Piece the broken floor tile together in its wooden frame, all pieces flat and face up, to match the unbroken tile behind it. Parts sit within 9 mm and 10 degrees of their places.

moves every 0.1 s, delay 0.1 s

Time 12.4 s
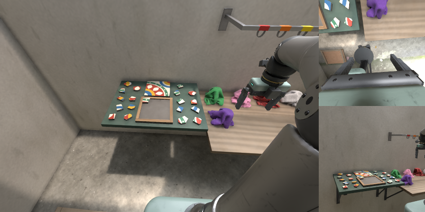C544 R599594347500600500600500496110e552521271

hold
B500500505
B500500516
B500500532
B500500546
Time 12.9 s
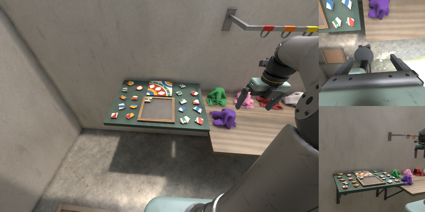C544 R599594347500600500600500496110e552521271

B500500558
B500500565
B500500568
B500500568
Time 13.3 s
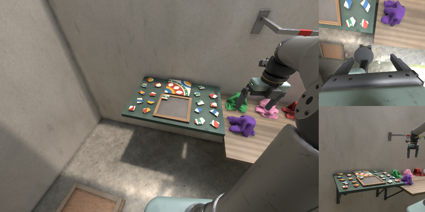C544 R599594347500600500600500496110e552521271

B500500563
B500500555
B500500543
B500500529
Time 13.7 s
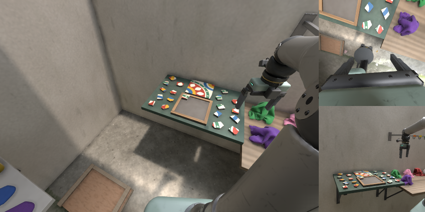C544 R599594347500600500600500496110e553521271

B500500513
hold
hold
hold
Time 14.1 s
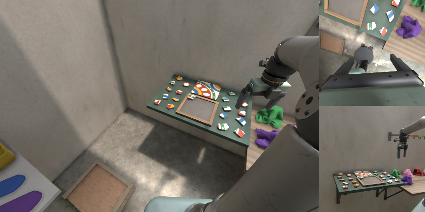C544 R599594347500600500600500496110e552521271

hold
R495499507500502500460
R488497516501504500460
R478496529501507499460
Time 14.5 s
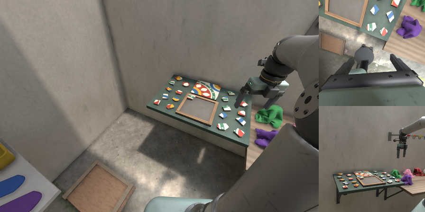C544 R597593351500600500600500493078e553521272

R471494538501509499460
R467493543502510499460
R466493544502511500460
R466493544502511500500
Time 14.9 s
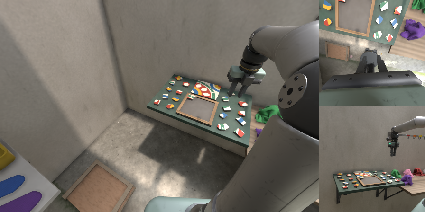C544 R585591366502600502598499480015e553522279

R466494545502510500500
R466494544502510499500
R467494543502511499500
R471495538503510500500
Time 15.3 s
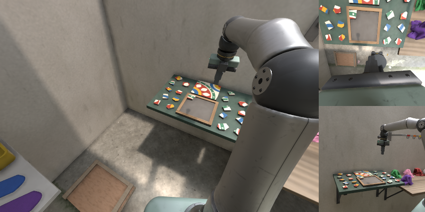C544 R569588386503600504593499464000e554526292

R477496531502507500500
R483497522501505500500
R489498515501503500500
R496498507
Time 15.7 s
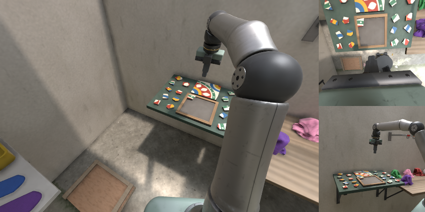C544 R559586399504600506589499454000e551533305

hold
hold
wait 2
R506500506502500500500
R513501514504498499500
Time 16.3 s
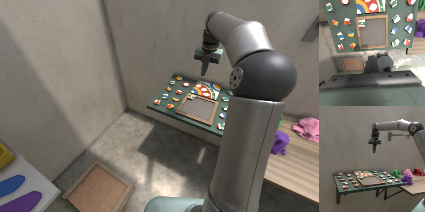C544 R559586400504600506589500454000e551533305

R523502525506496498500
R531502534508495497500
R536502538509495497500
R536501538510494497500
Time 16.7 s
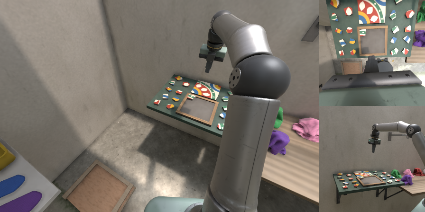C544 R571587412506598517591501459000e556539314

R536501538510494496500
R535501538510495496500
R531502534508495496500
R526501528507496496500
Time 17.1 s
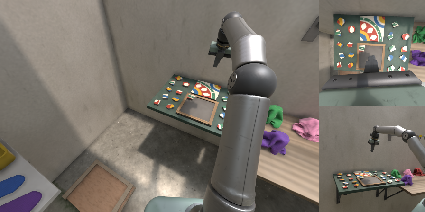C544 R586587429509595531595502468000e563550324

R518501520505497497500
R511500512504498498500
R505500505
hold
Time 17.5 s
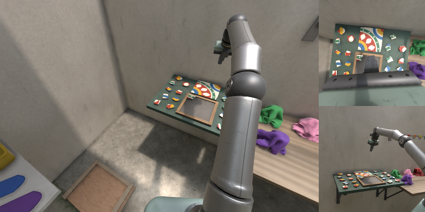C544 R593588436511592538596500472000e565556329

hold
hold
R497504505502506504540
R494510512505513508540
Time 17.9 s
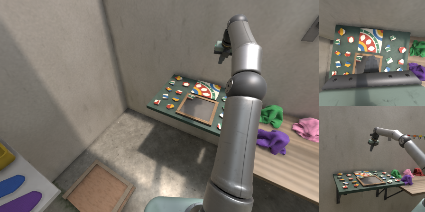C544 R593588437511591539595503468002e565556329

R488518520508523514540
R484523526510531519540
R482526529511534522537
R482529530511534524500
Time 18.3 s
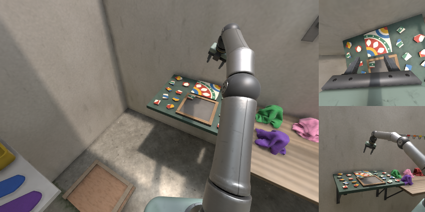C544 R586598448505587548568532434079e563559332

R482529529511534526500
R482532529510534528500
R482533528509533529500
R482534528508532529500
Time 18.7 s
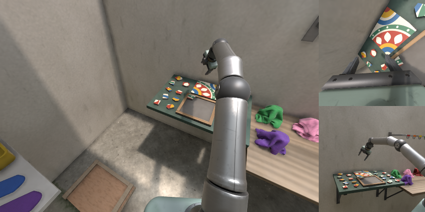C544 R578612461498580560509560420079e561566337

R482535528508531530500
R483536528508530531500
R483539527507529533500
R482541527506528534500
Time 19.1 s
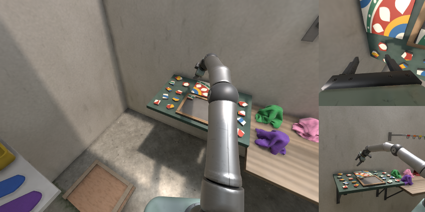C544 R570628473492571570445556438079e559577343

R484544526505527535500
R484545525505525534500
R485540521504521531500
R488532517503517527500
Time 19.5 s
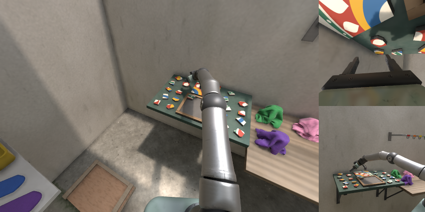C544 R563647483487561578407519469079e558595349

R493524513502512519500
R495519508501507511500
R497510503501503506500
R499503501
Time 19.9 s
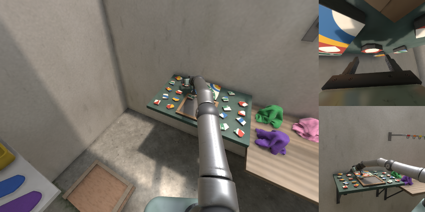C544 R561656487485556581402500482079e557607351

hold
hold
hold
R500502501500501499500
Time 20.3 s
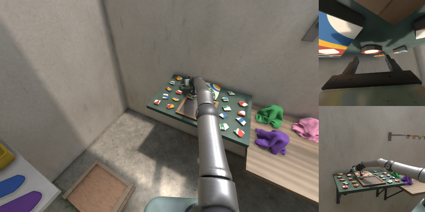C544 R560656487484556581402499482079e557608351

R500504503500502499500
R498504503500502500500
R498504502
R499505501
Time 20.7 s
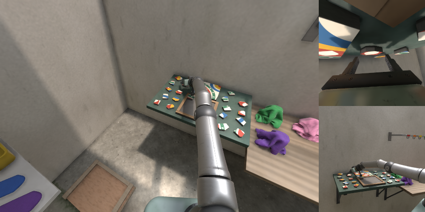C544 R560657488487556582401500484079e556611351

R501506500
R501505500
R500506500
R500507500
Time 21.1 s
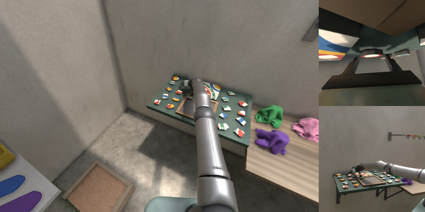C544 R560660488487556582401500484079e556615351

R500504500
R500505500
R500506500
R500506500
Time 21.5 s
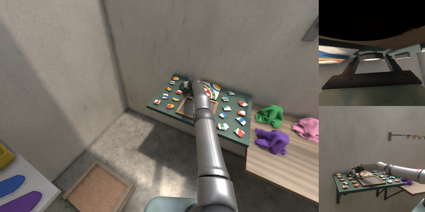C544 R560663488487556582401500484079e556617351

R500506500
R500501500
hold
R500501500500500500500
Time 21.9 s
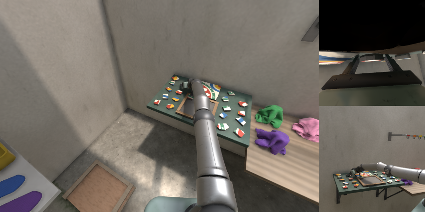C544 R560663488487556582401500484079e556618351

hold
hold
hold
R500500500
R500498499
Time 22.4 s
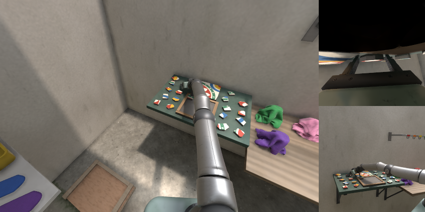C544 R560663488487556582401500484079e556617352

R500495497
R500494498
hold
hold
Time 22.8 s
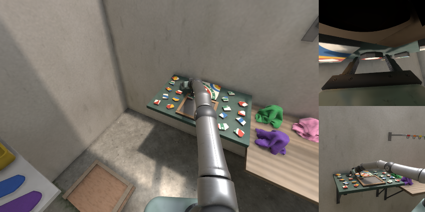C544 R560661488487556582401500484079e556611351

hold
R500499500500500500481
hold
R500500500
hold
